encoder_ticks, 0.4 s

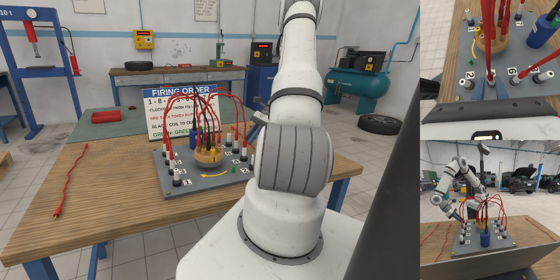R joints 69 46 96 34 69 -147, 346 -410 111, 34 55 -76, 84 -54 -1, 22. Torso joints 527. Base. Camera -31 344 475, 56 -72 -40, -79 -61 0
2828,2571,3137,2432,2834,379,22,527,0,0,2048

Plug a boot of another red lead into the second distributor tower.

2851,2551,3124,2328,2814,540,22,527,0,0,2048
